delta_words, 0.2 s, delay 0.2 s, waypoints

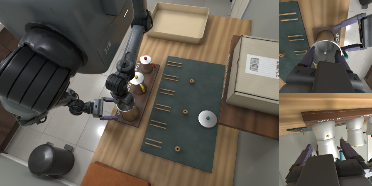R -244 873 343, 96 28 1, -1 0 100, 94. L -175 803 344, -1 100 0, -84 -1 54, 68. Base. Camera 970, -12 89 44, 99 13 0

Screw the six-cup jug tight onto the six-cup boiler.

R right 45 down 18 away 1 L right 1 down 3 cw 54 open 3 B500500500
